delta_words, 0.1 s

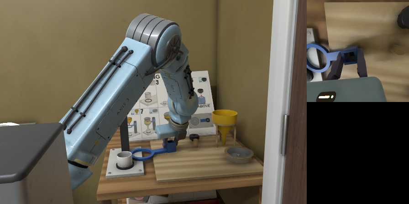R 61 368 880, -14 90 42, 95 0 32, 32. Base. Camera 1258, -1 23 97, 100 5 0

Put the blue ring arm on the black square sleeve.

R right 1 up 5 away 1 tipaway 0 close 8
